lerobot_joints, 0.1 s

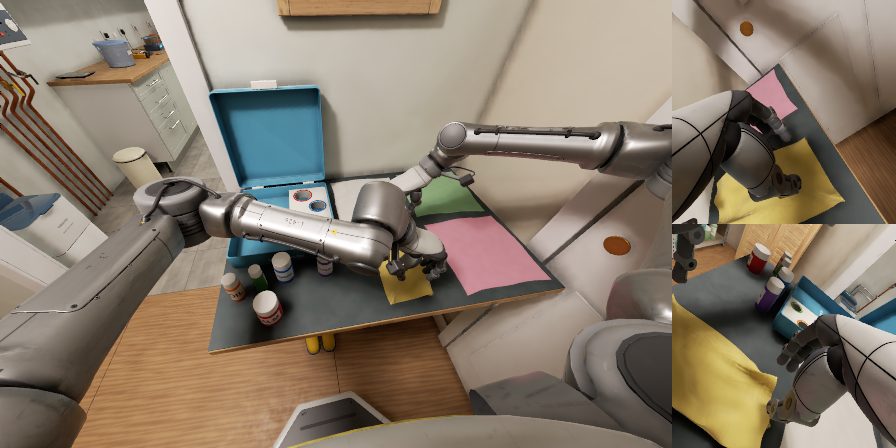R joints 71 81 -74 113 124 -53 -54, 553 -280 93, 0 3 -100, 3 100 3, 46, tips 14 20 134, 25 82 135, 6 81 135, -12 82 131. L joints 81 13 -78 118 59 -58 34, 364 -251 92, 0 -1 -100, 3 100 -1, 45, tips 14 -20 134, 25 -82 135, 7 -81 135, -12 -82 132. Torso joints 691. Base. Head -12 46. Camera 135 -19 541, 68 -14 -72, -20 -98 0
{"right_j1.pos": 70.8, "right_j2.pos": 80.8, "right_j3.pos": -73.6, "right_j4.pos": 113.0, "right_j5.pos": 124.0, "right_j6.pos": -53.0, "right_j7.pos": -53.7, "right_grip.pos": 44, "right_thumb_x.pos": 13.5, "right_thumb_y.pos": 19.5, "right_thumb_z.pos": 133.6, "right_index_x.pos": 24.5, "right_index_y.pos": 82.0, "right_index_z.pos": 134.9, "right_middle_x.pos": 6.4, "right_middle_y.pos": 81.4, "right_middle_z.pos": 135.4, "right_ring_x.pos": -11.7, "right_ring_y.pos": 82.0, "right_ring_z.pos": 131.1, "left_j1.pos": 80.5, "left_j2.pos": 12.7, "left_j3.pos": -78.0, "left_j4.pos": 118.4, "left_j5.pos": 58.6, "left_j6.pos": -58.1, "left_j7.pos": 34.0, "left_grip.pos": 44, "left_thumb_x.pos": 13.6, "left_thumb_y.pos": -20.2, "left_thumb_z.pos": 133.9, "left_index_x.pos": 24.8, "left_index_y.pos": -81.7, "left_index_z.pos": 135.5, "left_middle_x.pos": 6.6, "left_middle_y.pos": -81.5, "left_middle_z.pos": 135.5, "left_ring_x.pos": -11.7, "left_ring_y.pos": -82.3, "left_ring_z.pos": 131.8, "t1.pos": 691.4, "forward.pos": 0.0, "left.pos": 0.0, "turn_left.pos": 0.0, "pan.pos": -11.6, "tilt.pos": 45.8}

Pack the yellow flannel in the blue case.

{"right_j1.pos": 71.1, "right_j2.pos": 82.9, "right_j3.pos": -74.0, "right_j4.pos": 110.9, "right_j5.pos": 127.1, "right_j6.pos": -55.2, "right_j7.pos": -58.0, "right_grip.pos": 44, "right_thumb_x.pos": 14.0, "right_thumb_y.pos": 19.6, "right_thumb_z.pos": 133.6, "right_index_x.pos": 24.5, "right_index_y.pos": 82.1, "right_index_z.pos": 134.9, "right_middle_x.pos": 6.3, "right_middle_y.pos": 81.4, "right_middle_z.pos": 135.4, "right_ring_x.pos": -11.7, "right_ring_y.pos": 82.1, "right_ring_z.pos": 131.1, "left_j1.pos": 82.1, "left_j2.pos": 9.2, "left_j3.pos": -77.4, "left_j4.pos": 114.1, "left_j5.pos": 59.6, "left_j6.pos": -57.8, "left_j7.pos": 33.4, "left_grip.pos": 44, "left_thumb_x.pos": 13.7, "left_thumb_y.pos": -20.0, "left_thumb_z.pos": 133.9, "left_index_x.pos": 24.6, "left_index_y.pos": -81.7, "left_index_z.pos": 135.9, "left_middle_x.pos": 6.7, "left_middle_y.pos": -81.5, "left_middle_z.pos": 135.4, "left_ring_x.pos": -11.7, "left_ring_y.pos": -82.3, "left_ring_z.pos": 131.8, "t1.pos": 690.4, "forward.pos": 0.0, "left.pos": 0.0, "turn_left.pos": 0.0, "pan.pos": -11.6, "tilt.pos": 45.8}
